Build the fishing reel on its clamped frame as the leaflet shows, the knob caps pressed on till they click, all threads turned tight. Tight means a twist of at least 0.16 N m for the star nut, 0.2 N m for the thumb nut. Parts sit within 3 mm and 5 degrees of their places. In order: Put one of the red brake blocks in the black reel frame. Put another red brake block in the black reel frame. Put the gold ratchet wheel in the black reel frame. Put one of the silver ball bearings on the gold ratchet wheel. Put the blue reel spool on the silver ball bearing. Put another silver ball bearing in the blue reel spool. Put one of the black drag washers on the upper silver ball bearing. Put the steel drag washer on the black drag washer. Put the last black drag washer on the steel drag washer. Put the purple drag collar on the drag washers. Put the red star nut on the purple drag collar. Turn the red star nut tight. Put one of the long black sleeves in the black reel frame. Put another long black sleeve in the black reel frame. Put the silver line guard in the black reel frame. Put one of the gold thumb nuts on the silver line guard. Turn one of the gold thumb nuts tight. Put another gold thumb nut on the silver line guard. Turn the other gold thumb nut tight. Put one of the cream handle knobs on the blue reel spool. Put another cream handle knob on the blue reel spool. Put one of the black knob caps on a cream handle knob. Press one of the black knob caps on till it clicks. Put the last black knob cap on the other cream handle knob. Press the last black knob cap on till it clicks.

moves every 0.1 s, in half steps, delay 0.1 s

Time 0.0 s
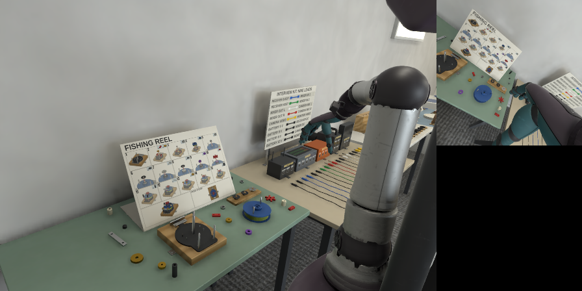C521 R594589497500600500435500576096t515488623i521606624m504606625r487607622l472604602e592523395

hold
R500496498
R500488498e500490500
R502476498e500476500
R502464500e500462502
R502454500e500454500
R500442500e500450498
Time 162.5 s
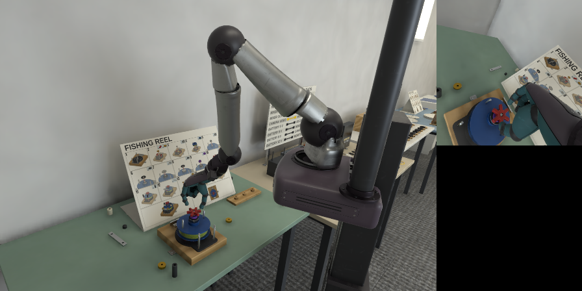C521 R487643475500600500404500528025t515519624i515575625m507543574r490541565l478539559e507507448

hold
Rt504502500i500504500m500500501
Rt529517498i501520499m499499515r500499505l500500501
Rt548537486i504541492m497529545r498509535l500500516
Rt546555469i509557476m497581543r495552553l492523541
Rt518562457i509545475m499601512r492596528l481566535
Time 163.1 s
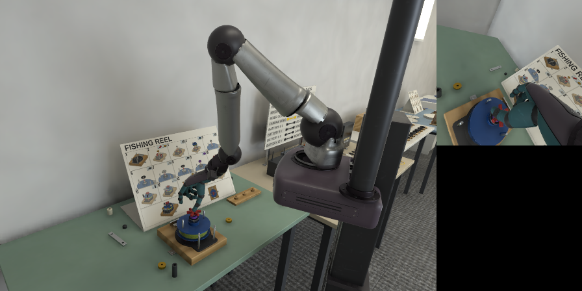C521 R487643475500600500404500528023t557544617i518607621m504557611r489542591l479538571e507507448

Rt491550463i507523482m501573485r495586498l481578507
Rt486526480i503508492m501529483r498546482l489556483
Rt492507496i502501499m500505495l498521485
Rt499495507i502494506m500474514r501493505l501504496
Rt493488514i502480517m501420511r503446517l502483512
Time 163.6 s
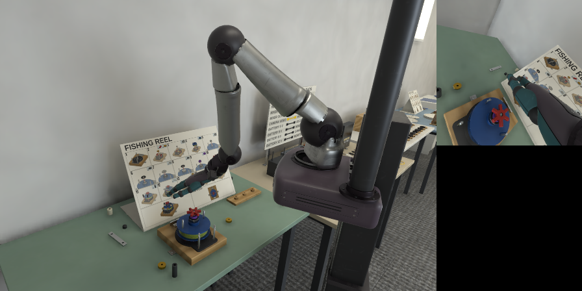C521 R487643475500600500404500528028t560601576i527642599m504646610r483638604l459621587e507507448

Rt483483516i502476518m501399471r506406490l511438513
Rt475483511i501481512m501429444r506417449l517420480
Rt482490504m500475452r503459444l514442456
Rt491497499i500492504l509481460
Rt499497500m500500493
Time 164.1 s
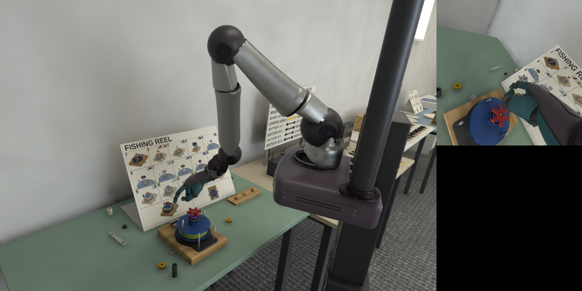C521 R487643475500600500404500528000t534580594i529615619m505539570r490536566l477536566e507507448

Rt500498501m500501495r500501494l501501494
R516498506498500494500l500501496
R540496516494500484500r500500498l500500498
R564500525494500482500t499499500r500501499l500500499
R578510529
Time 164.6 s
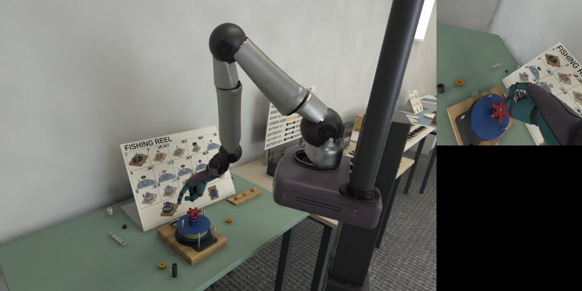C521 R493643477507600498404507528000t533578594i529610621m505540564r490537559l478537555e509505453

R568520523498500494500
R542528514e474538516
R518526506e476536504
R506522502e480528498
R512514498e488520502
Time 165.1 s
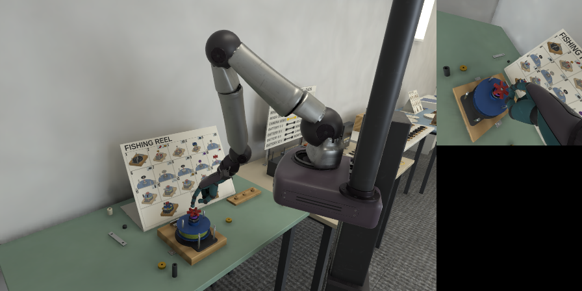C521 R501648480510599497405510528000t532578594i529610621m505540564r490538558l478537555e505511457

R530506496
R542502490
R546500479
R534500464
R519500452i500496501
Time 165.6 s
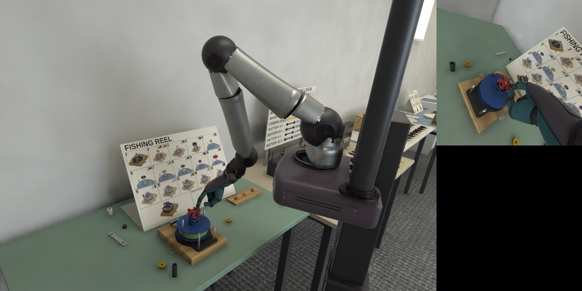C521 R508649477510599497405510528000t532578594i528613620m505540564r490538558l478537555e503514456

R499500450
R481500454i501496501
R464500466
R452500483i502499501
R450498503
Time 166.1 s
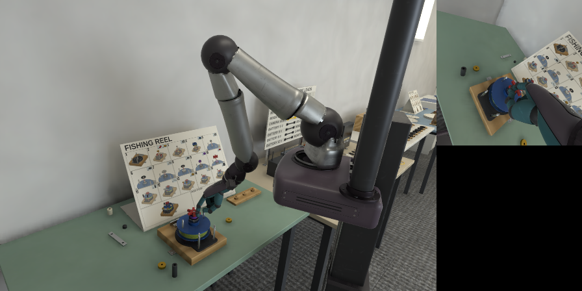C521 R503650468510599497405510528000t532578594i528605623m505540564r490538558l478537555e503513447

R456498524i501502499
R470498540i501503499
R485498550i500505499
R505500552i500505498e498504538
R523500546i499505498e498508536
